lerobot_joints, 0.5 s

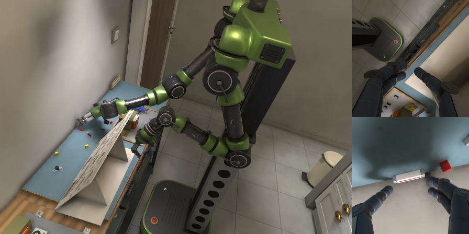R joints -38 33 45 -55 -79 -17, 684 70 54, 74 6 -67, 2 99 11, 67, tips 0 -43 145, 12 41 147, -12 42 147. L joints 1 -35 144 -21 -74 -147, 290 264 140, 0 -1 -100, 82 57 0, 14, tips 0 16 145, 12 -15 146, -12 -15 147. Torso joints 738. Base. Camera 132 1035 1021, 6 -78 -62, -95 -24 21
{"right_j1.pos": -38.4, "right_j2.pos": 32.6, "right_j3.pos": 44.8, "right_j4.pos": -55.5, "right_j5.pos": -78.9, "right_j6.pos": -17.2, "right_grip.pos": 53, "right_thumb_x.pos": 0.0, "right_thumb_y.pos": -42.8, "right_thumb_z.pos": 145.2, "right_index_x.pos": 11.5, "right_index_y.pos": 41.4, "right_index_z.pos": 146.5, "right_middle_x.pos": -11.5, "right_middle_y.pos": 42.0, "right_middle_z.pos": 146.5, "left_j1.pos": 1.2, "left_j2.pos": -35.4, "left_j3.pos": 143.8, "left_j4.pos": -21.4, "left_j5.pos": -74.5, "left_j6.pos": -146.5, "left_grip.pos": 11, "left_thumb_x.pos": 0.0, "left_thumb_y.pos": 16.1, "left_thumb_z.pos": 145.3, "left_index_x.pos": 11.5, "left_index_y.pos": -14.9, "left_index_z.pos": 146.4, "left_middle_x.pos": -11.5, "left_middle_y.pos": -15.3, "left_middle_z.pos": 146.6, "t1.pos": 737.7, "forward.pos": 0.0, "left.pos": 0.0, "turn_left.pos": 0.0}

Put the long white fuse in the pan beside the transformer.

{"right_j1.pos": -38.5, "right_j2.pos": 34.3, "right_j3.pos": 39.0, "right_j4.pos": -56.3, "right_j5.pos": -76.9, "right_j6.pos": -13.5, "right_grip.pos": 54, "right_thumb_x.pos": 0.0, "right_thumb_y.pos": -43.0, "right_thumb_z.pos": 145.2, "right_index_x.pos": 11.5, "right_index_y.pos": 41.8, "right_index_z.pos": 146.6, "right_middle_x.pos": -11.5, "right_middle_y.pos": 42.3, "right_middle_z.pos": 146.5, "left_j1.pos": 1.2, "left_j2.pos": -35.4, "left_j3.pos": 143.8, "left_j4.pos": -21.4, "left_j5.pos": -74.5, "left_j6.pos": -146.5, "left_grip.pos": 11, "left_thumb_x.pos": 0.0, "left_thumb_y.pos": 16.4, "left_thumb_z.pos": 145.4, "left_index_x.pos": 11.5, "left_index_y.pos": -15.3, "left_index_z.pos": 146.5, "left_middle_x.pos": -11.5, "left_middle_y.pos": -15.7, "left_middle_z.pos": 146.7, "t1.pos": 737.7, "forward.pos": -0.1, "left.pos": 0.0, "turn_left.pos": 0.0}
